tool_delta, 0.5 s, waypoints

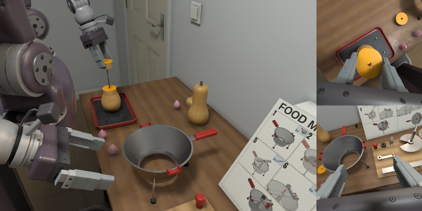R -113 340 342, 78 55 31, 34 5 -94, 94. L -205 342 877, 34 93 -13, -36 0 -93, 47. Base. Camera 574, 0 52 85, 100 0 0

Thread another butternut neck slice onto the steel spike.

R500500500 L485499540500501500499 B500500500
